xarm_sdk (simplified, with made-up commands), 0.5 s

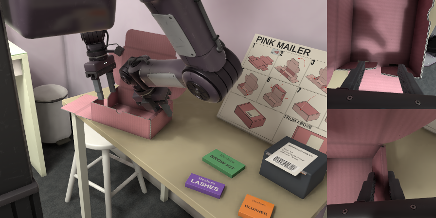R 410 66 49, 58 -6 -82, 39 -86 33, 22. L 294 252 81, 10 -19 -98, -90 -43 -1, 59. Base. Camera -184 -638 551, 57 68 -47, 78 -62 5
right.set_servo_cartesian([410.4, 66.3, 49.1, 157.8, -28.3, 35.2])
right.set_gripper_position(169)
left.set_servo_cartesian([293.5, 251.7, 81.2, -179.2, -12.2, -64.9])
left.set_gripper_position(456)
base.move(0.0, 0.0, 0.0)

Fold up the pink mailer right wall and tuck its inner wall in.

right.set_servo_cartesian([408.8, 69.1, 45.2, 168.4, -29.7, 30.3])
right.set_gripper_position(83)
left.set_servo_cartesian([291.9, 260.4, 105.0, -180.5, -10.8, -53.4])
